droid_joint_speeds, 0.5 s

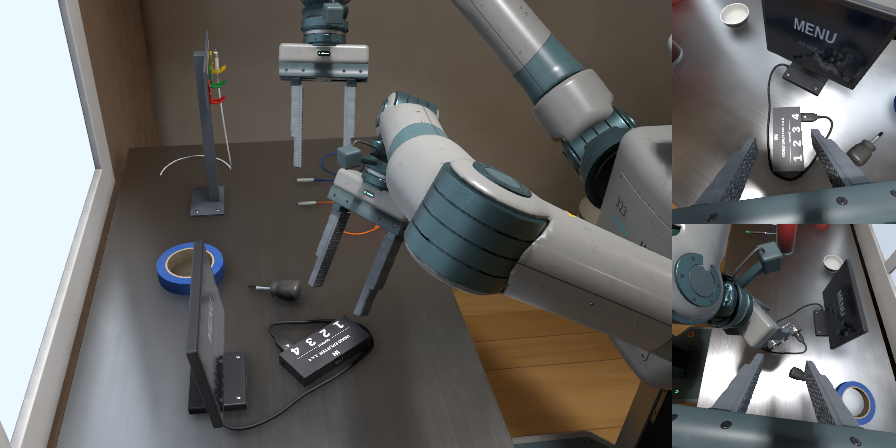R joints -38 132 58 103 -37 66 -40, 550 -181 249, 7 53 -85, 99 -14 0, 60. L joints 117 1 -99 104 -85 98 139, 540 -39 112, 38 31 -87, 64 -77 0, 78. Torso joints 547. Camera 647 684 759, -11 -80 -58, -99 12 2

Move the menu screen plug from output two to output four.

[0.00, 0.00, 0.00, 0.00, 0.00, 0.00, 0.00, 0.53, 0.00, 0.00, 0.00, 0.00, 0.00, 0.00, 0.00, 0.39, 0.000]
